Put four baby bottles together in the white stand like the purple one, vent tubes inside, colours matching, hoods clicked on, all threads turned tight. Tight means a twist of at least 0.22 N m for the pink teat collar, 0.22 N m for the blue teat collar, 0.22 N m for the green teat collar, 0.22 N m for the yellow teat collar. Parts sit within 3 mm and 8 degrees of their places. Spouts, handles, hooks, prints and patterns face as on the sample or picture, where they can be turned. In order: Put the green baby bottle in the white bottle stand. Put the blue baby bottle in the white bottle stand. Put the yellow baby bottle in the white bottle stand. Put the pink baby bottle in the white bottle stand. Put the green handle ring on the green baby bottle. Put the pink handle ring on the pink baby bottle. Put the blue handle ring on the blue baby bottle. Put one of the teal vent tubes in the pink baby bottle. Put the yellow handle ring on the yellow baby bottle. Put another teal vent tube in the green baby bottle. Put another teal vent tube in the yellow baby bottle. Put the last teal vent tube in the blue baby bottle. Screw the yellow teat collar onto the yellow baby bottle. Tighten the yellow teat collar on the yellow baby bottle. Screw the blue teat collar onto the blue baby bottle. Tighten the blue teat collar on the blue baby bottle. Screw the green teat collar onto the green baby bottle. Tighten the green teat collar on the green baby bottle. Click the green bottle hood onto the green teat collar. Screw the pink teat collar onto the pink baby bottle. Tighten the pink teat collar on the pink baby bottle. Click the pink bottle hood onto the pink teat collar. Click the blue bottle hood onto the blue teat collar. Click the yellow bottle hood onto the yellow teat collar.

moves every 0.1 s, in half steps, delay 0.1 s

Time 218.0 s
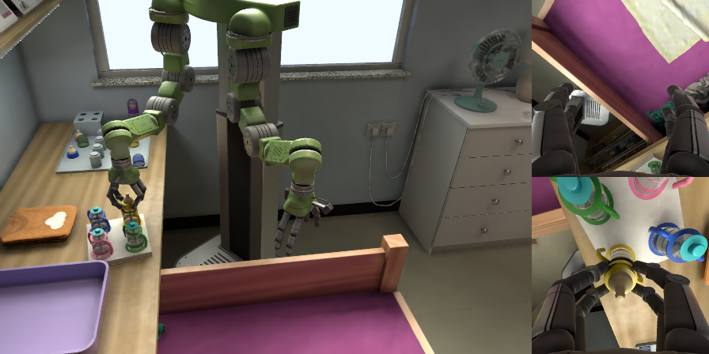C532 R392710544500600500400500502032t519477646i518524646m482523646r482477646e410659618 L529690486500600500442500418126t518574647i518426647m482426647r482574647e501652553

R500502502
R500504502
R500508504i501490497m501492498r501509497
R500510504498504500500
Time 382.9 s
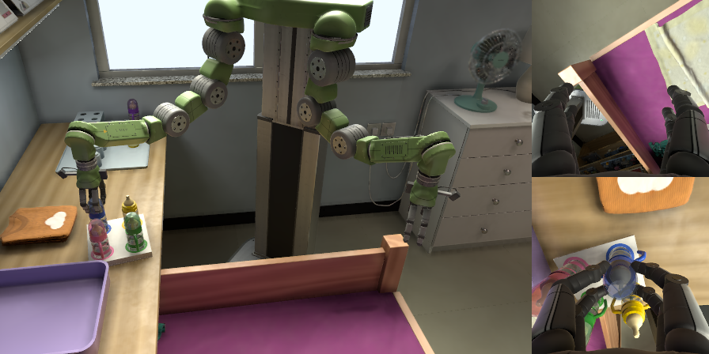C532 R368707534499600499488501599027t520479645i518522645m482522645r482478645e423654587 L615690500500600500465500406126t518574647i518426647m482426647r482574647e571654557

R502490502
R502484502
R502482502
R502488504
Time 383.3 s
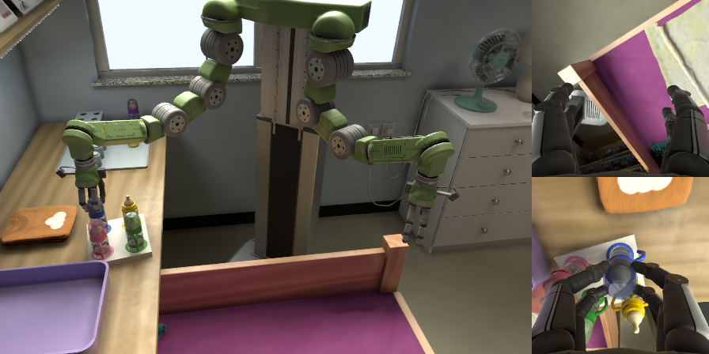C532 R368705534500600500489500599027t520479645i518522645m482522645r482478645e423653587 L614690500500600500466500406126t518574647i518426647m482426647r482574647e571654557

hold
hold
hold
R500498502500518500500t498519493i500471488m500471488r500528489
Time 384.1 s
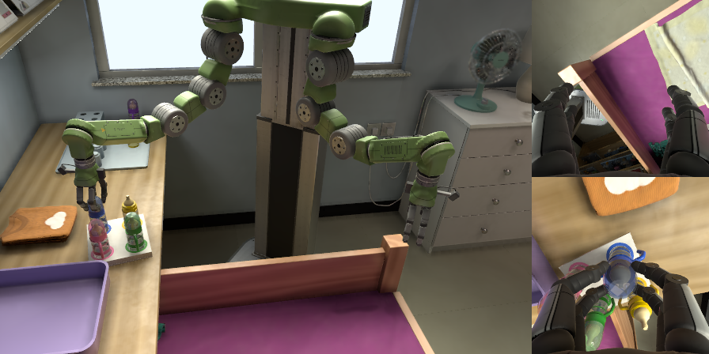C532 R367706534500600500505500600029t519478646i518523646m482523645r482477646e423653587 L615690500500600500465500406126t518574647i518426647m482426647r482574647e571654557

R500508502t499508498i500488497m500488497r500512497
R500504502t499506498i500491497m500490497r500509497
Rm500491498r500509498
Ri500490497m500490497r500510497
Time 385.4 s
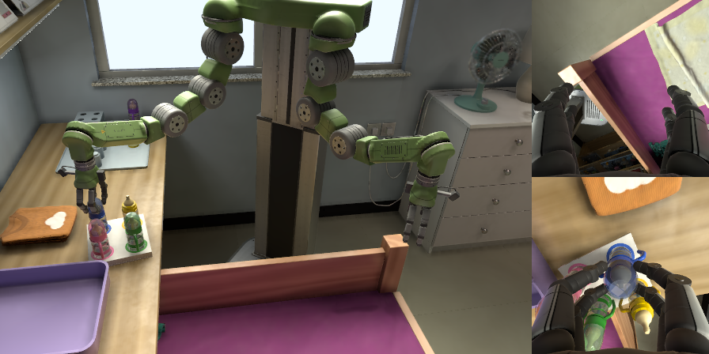C532 R367707534500600500505500600035t519475646i518526646m482526646r482474646e423653587 L615690500500600500465500406126t518574647i518426647m482426647r482574647e571654557

R502444504t499485501i500516501m500516501r500485501
R501422508
R501412516t500493500
R497422546
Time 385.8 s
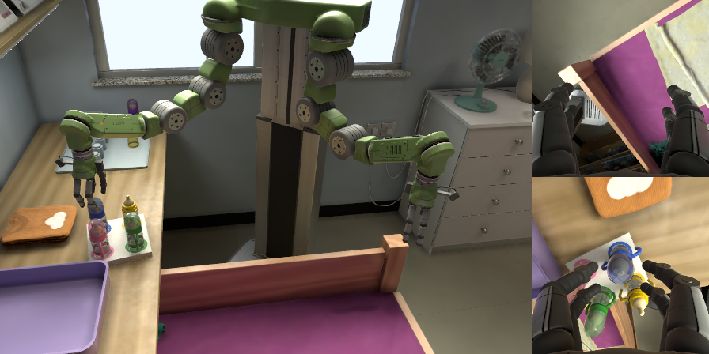C532 R367698534500600500505500600061t519462647i518538647m482538647r482462647e422649587 L614690500500600500466500406126t518574647i518426647m482426647r482574647e571654557

R494442578500502500500
R492472602
R489498614502502498500
R489516616502502498500
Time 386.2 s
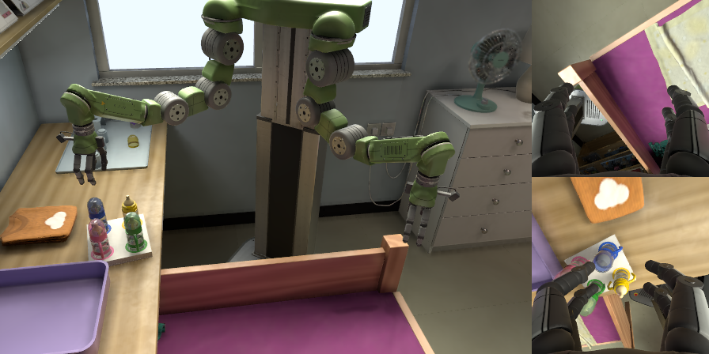C532 R366683545499600499506501600069t519457647i518543647m482543647r482458647e424645595 L615690500500600500465500406126t518574647i518426647m482426647r482574647e571654557

R491522616
R491526616502502498500
R491526616
R491526614502502498500
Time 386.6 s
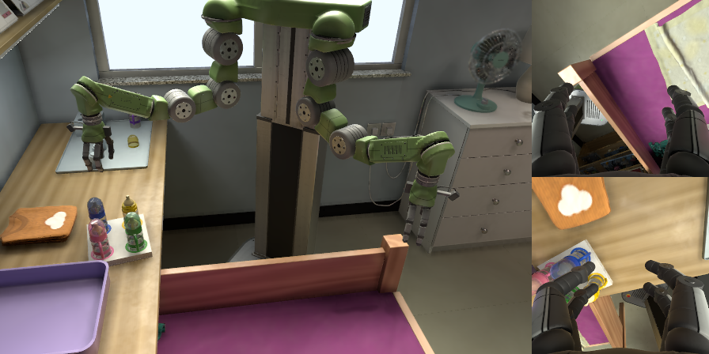C532 R364686569499600499507501600069t519457647i518543647m482543647r482457647e428649607 L614690500500600500465500406126t518574647i518426647m482426647r482574647e571654557

R491526614502502500500
R491526614502504500500
R491524614
R491524614
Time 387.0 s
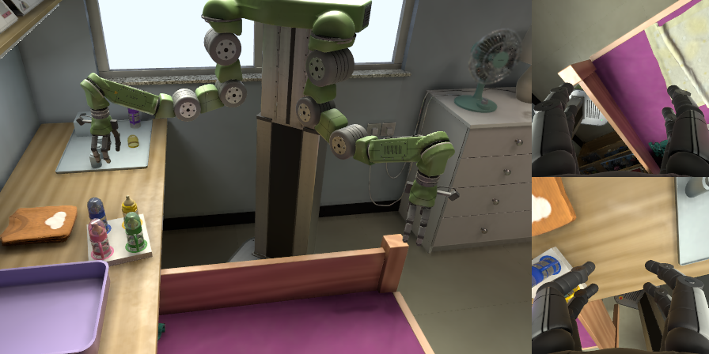C532 R362693596500600499509501600069t519457647i518543647m482543647r482457647e432653617 L615690500500600500465500406126t518574647i518426647m482426647r482574647e571654557

R491526614500502500500
R491526614
R491524612502502500500
R491524612502502500500
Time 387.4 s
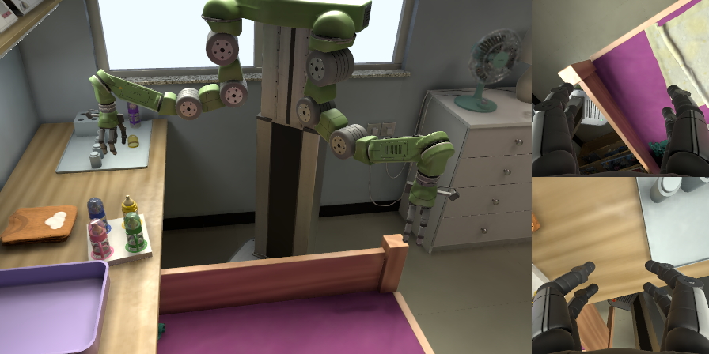C532 R359698620500600499510501599070t519457647i518543647m482543647r482457647e433655625 L614690500500600500465500406126t518574647i518426647m482426647r482574647e571654557

R493524612502502500500
R491524612
R491524612502502500500
R491524612
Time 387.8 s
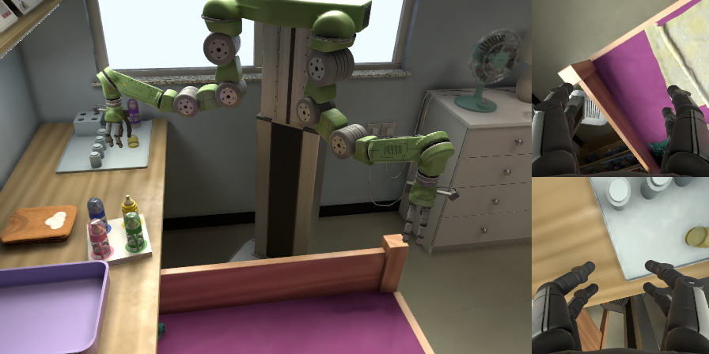C532 R357703641500600499511501599070t519457647i518543647m482543647r482457647e431656633 L614690500500600500465500406126t518574647i518426647m482426647r482574647e571654557

R491522612502502502500
R491522614
R491524612500502500500
R492526604500502500500
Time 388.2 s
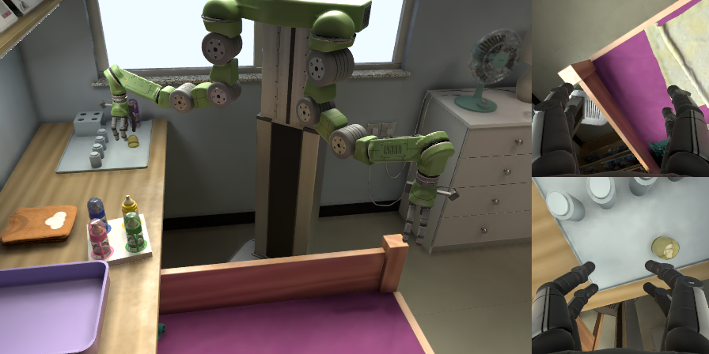C532 R355708665500600499513500599070t519457647i518543647m482543647r482457647e426656642 L614690500500600500466500406126t518574647i518426647m482426647r482574647e571654557

R493528594502502502500
R495532570502502502500
R496536548
R498530526
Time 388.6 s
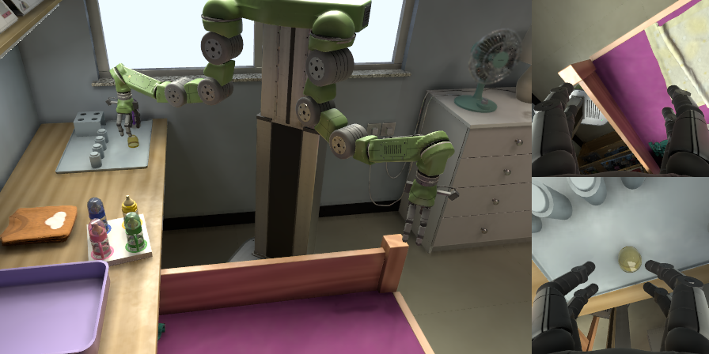C532 R353715687500600499514501599070t519457647i518543647m482543647r482457647e421654651 L614689500500600500466500406126t518574647i518426647m482426647r482574647e571654557

R499520512
hold
R502502500
hold
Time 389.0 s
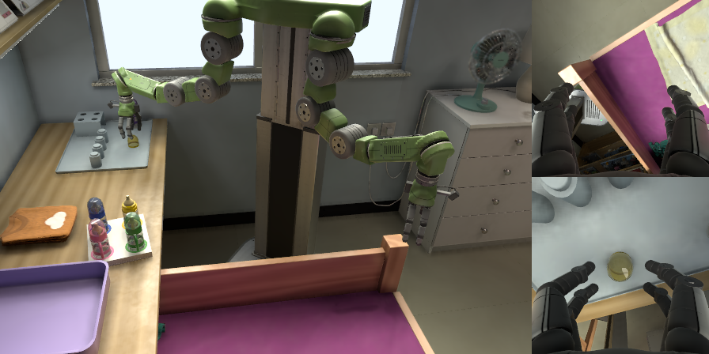C532 R353720691500600499515501599070t519457647i518543647m482543647r482457647e419655653 L614689500500600500465500406126t518574647i518426647m482426647r482574647e571654557

hold
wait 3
R502498498
hold
hold
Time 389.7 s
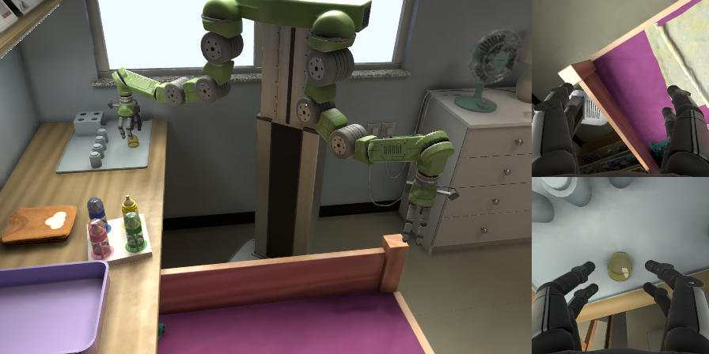C532 R353720691500600500515500599070t519457647i518543647m482543647r482457647e420655653 L614689500500600500465500406126t518574647i518426647m482426647r482574647e571654557

hold
R502520500t500506500i500494500m500494500r500506500
R502540500t500511500i500489500m500489500r500511500
R502546500t500512500i500488500m500488500r500512500
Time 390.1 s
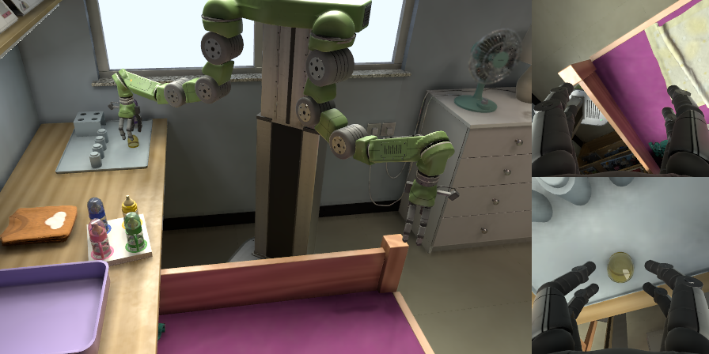C532 R353723691500600499515500599065t519460647i518541647m482541647r482460647e420655653 L614690500500600500465500406126t518574647i518426647m482426647r482574647e571654557

R500540500t500512500i500488500m500488500r500512500
R502526500t500512500i500488500m500488500r500512500
R502512500t500512500i500488500m500488500r500512500
Rt500505500i500494500m500494500r500505500
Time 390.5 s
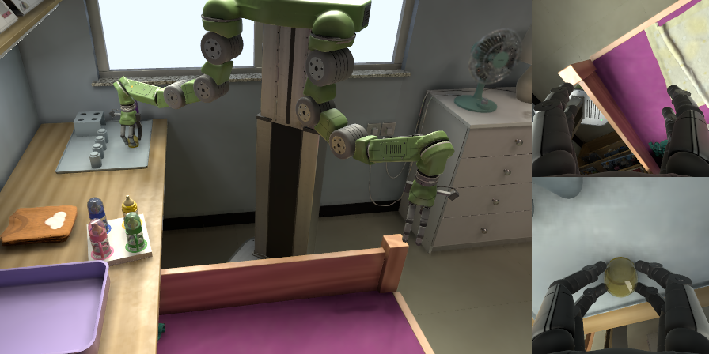C532 R353730691500600499515501599036t519475647i518527647m482526647r482474647e419657653 L614689500500600500465500406126t518574647i518426647m482426647r482574647e571654557

R502502500t500506498i500491497m500491497r500508497
R502502500t500512495i500481493m500481493r500517493
Rt500517493i500475490m500475490r500524490
Ri500477491m500477491r500522491
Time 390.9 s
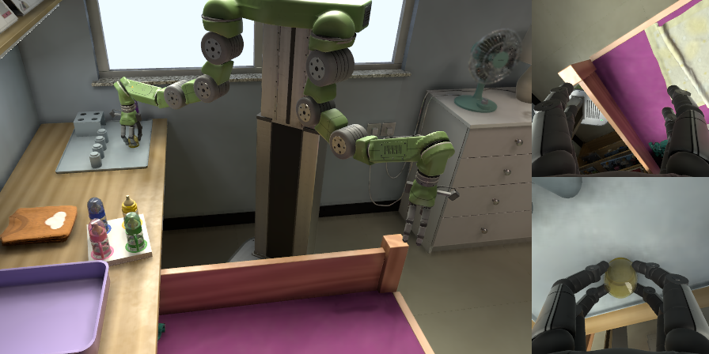C532 R353731691500600500515500599030t519478646i518523646m482523646r482477646e419658653 L614690500500600500465500406126t518574647i518426647m482426647r482574647e571654557

Rt499512495i500482493m500482493r500518494
R500492500t499509497i500486495m500486496r500513496
R500486500
R502476500
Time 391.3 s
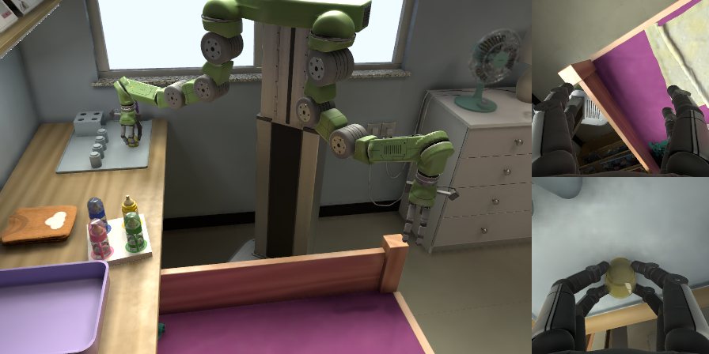C532 R353730691500600500515500599029t519478646i518522646m482522646r482478646e419658653 L614689500500600500465500406126t518574647i518426647m482426647r482574647e571654557

R502470500
R502470500
R500474500
R502486500
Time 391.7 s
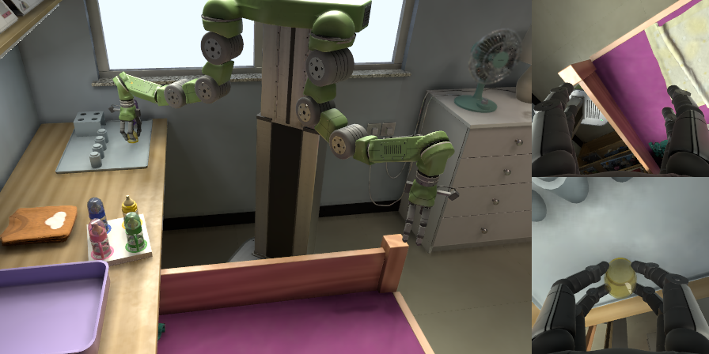C532 R353724691500600500515500599029t519478646i518523646m482523646r482478646e420656653 L614690500500600500465500406126t518574647i518426647m482426647r482574647e571654557

hold
hold
hold
R500488500
R500472496
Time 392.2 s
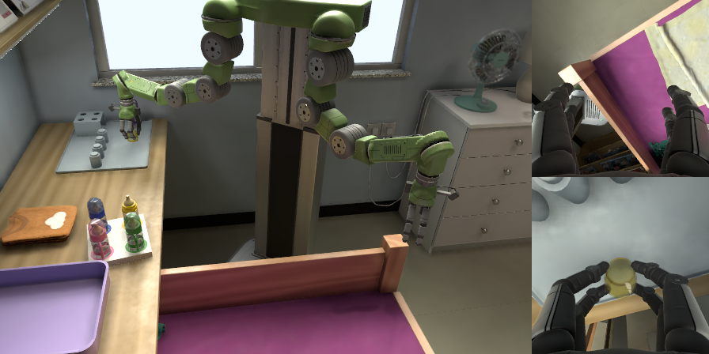C532 R353723691500600500515500599029t519478646i518523646m482523646r482478646e420656653 L614689500500600500465500406126t518574647i518426647m482426647r482574647e571654557

R501452486
R500440470
R499446436t500511496i500485495m500485495r500515495
R497460406t500513495i500483494m500482493r500517494
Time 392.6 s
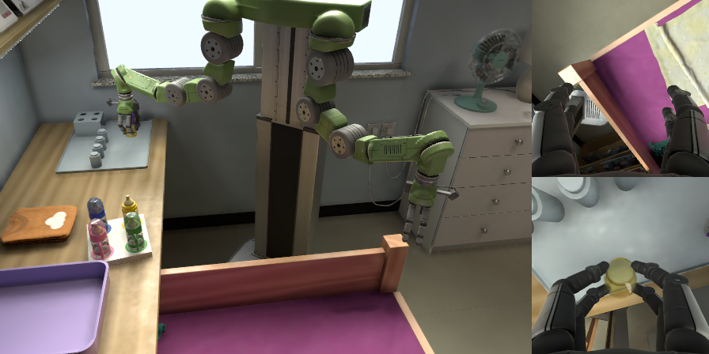C532 R353714688500600500515500599029t519478646i518523646m482523646r482478646e421654651 L614689500500600500465500406126t518574647i518426647m482426647r482574647e571654557

R496470389t500514495i500480493m500480492r500520493
R497474387t500515494i500479492m500479492r500521492
R499478388
R500478390
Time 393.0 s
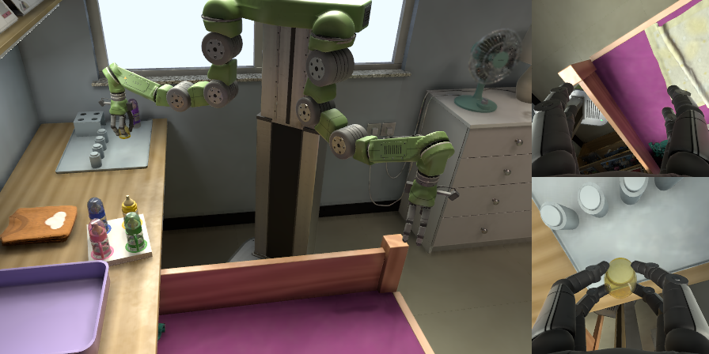C532 R352707666500600500515500599028t519478646i518522646m482522645r482478645e425655641 L614690500500600500465500406126t518574647i518426647m482426647r482574647e571654557

R503478388
R503476388
R506476390
R508476390
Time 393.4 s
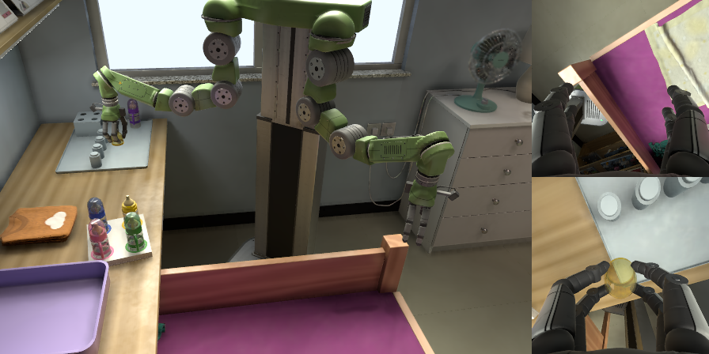C532 R353703645500600500515500599028t519479645i518522646m482522645r482478645e428655632 L614690500500600500465500406126t518574647i518426647m482426647r482574647e571654557

R512478391
R516476391
R522476393
R524474394t499511496i500483494m500483494r500517494
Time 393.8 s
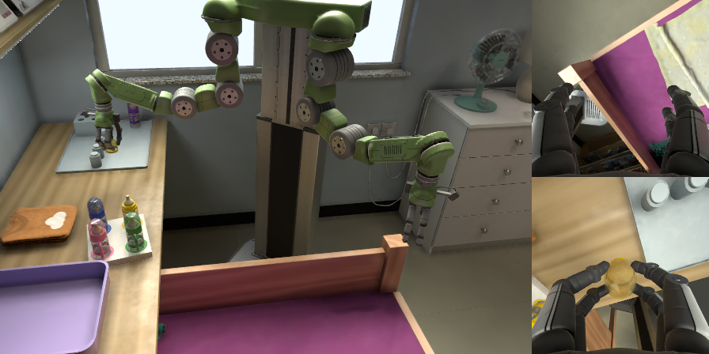C532 R355698618500600500515500599028t519479645i518522646m482522645r482478645e430654624 L614690500500600500465500406126t518574647i518426647m482426647r482574647e571654557

R530476394t499509497i500486496m500487496r500513496
R536478394t499511497i500484495m500484495r500516495
R542476399t500513496i500481494m500482494r500518494
R546476401t500515495i500479492m500479492r500520493
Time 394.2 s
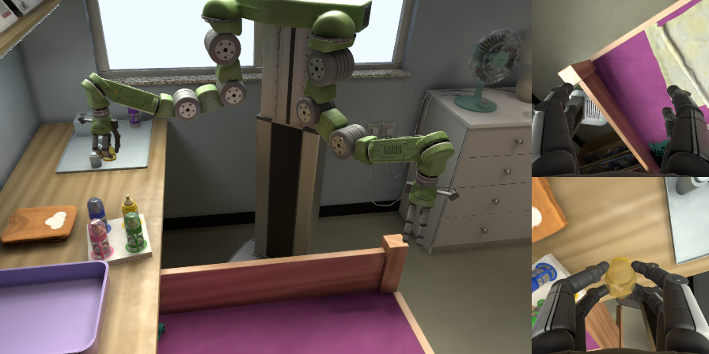C532 R362693595500600500515500599029t519478646i518523646m482523646r482478646e432653617 L614690500500600500465500406126t518574647i518426647m482426647r482574647e571654557

R550476401t500510496i500486495m500486495r500513496
R553476404i500485495m500485495r500514495
R555476406t499512496i500482494m500483494r500517495
R557478406t499514495i500480493m500480493r500519493
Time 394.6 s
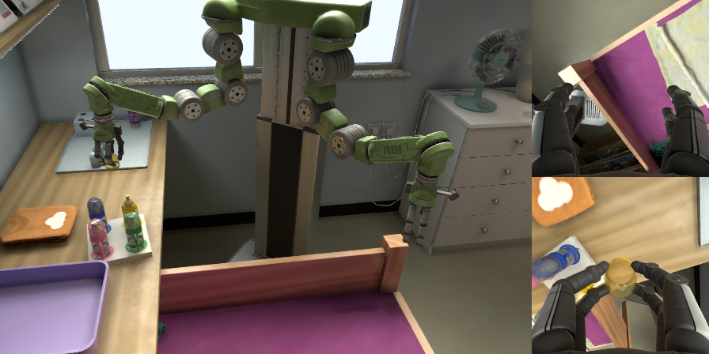C532 R371688576500600500515500599028t519478646i518522646m482522646r482478646e435650610 L615690500500600500465500406126t518574647i518426647m482426647r482574647e571654557

R559480406t499510497i500486496m500486496r500513496
R559486410
R554516420t500512496i500484495m500484495r500516495
R543548435t500514495i500481493m500481493r500518494
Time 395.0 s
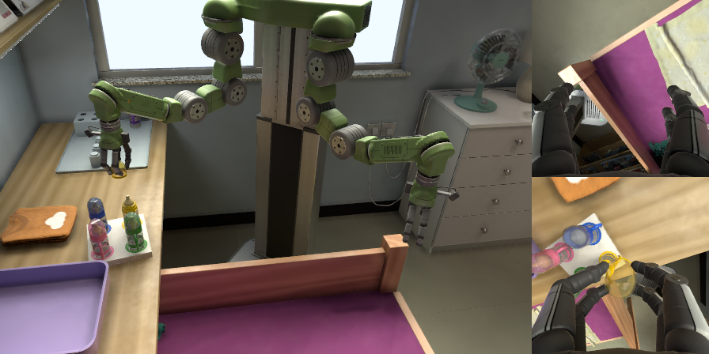C532 R385684553500600500515500599029t518478646i518522646m482523646r482478646e438648602 L615690500500600500465500406126t518574647i518426647m482426647r482574647e571654557

R527570462t500515495i500479492m500478492r500520493
R511574485
R502558500
R500534504t499515494m500479492
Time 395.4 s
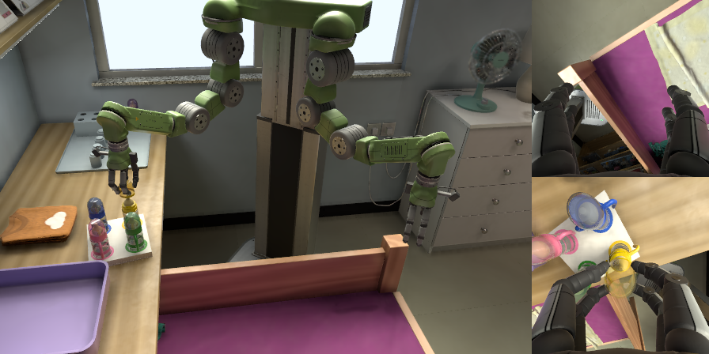C532 R392697543500600500515500599028t519478646i518522646m482522646r482478646e440658598 L615690500500600500465500406126t518574647i518426647m482426647r482574647e571654557

R500514504t499512496i500483494m500483494r500517495
R500504502t499510497i500486496m500486496r500513496
hold
hold
